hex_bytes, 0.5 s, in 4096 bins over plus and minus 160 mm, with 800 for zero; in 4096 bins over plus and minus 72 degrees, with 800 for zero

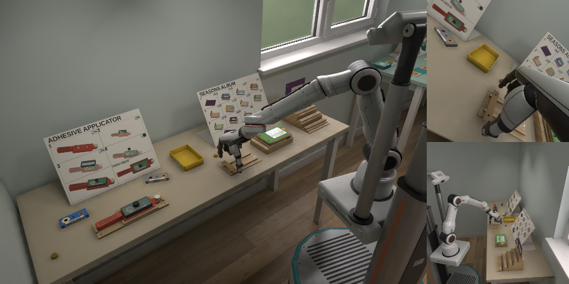R 39 877 1181, -2 100 2, -58 -3 81, 81, tips 21 -4 177, 22 136 178, 9 62 105, -14 57 94, -30 55 84. Base. Camera 924, -2 54 84, 100 4 0

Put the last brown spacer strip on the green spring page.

8007FF8177F97FF7F8680800800800800800800800800800800800800800800800800800800
